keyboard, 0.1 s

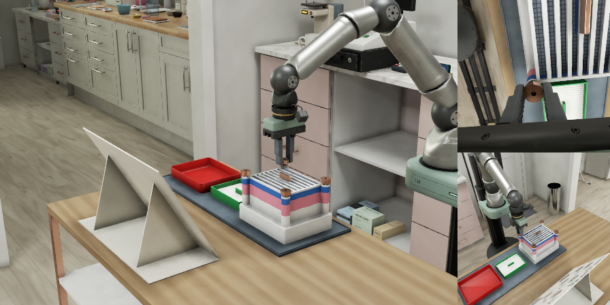R 139 616 1713, 0 100 0, -84 0 -54, 24. Base. Camera 771, -1 33 94, 100 2 0

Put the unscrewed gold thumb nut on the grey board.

> q12 x24
